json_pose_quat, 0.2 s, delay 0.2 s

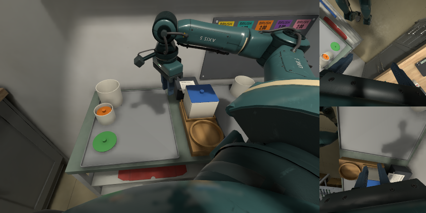R 387 -343 1048, -1 -9 -100, 98 -19 1, 27. L 331 278 1273, 0 0 -100, 0 100 0, 110. Base. Head -40 45. Camera 91 -53 1372, 54 -46 -71, -65 -76 0
{"right": {"position": [0.387, -0.343, 1.048], "rotation": [0.031, 0.771, 0.635, -0.033], "gripper": 0.027}, "left": {"position": [0.331, 0.278, 1.273], "rotation": [0.000, 0.000, 1.000, -0.001], "gripper": 0.110}, "base": [0.000, 0.000, 0.000], "head": [-0.702, 0.787]}

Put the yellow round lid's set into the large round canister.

{"right": {"position": [0.318, -0.414, 1.048], "rotation": [0.042, 0.773, 0.632, -0.047]}, "left": {"position": [0.331, 0.279, 1.273], "rotation": [0.001, 0.000, 1.000, 0.000]}}
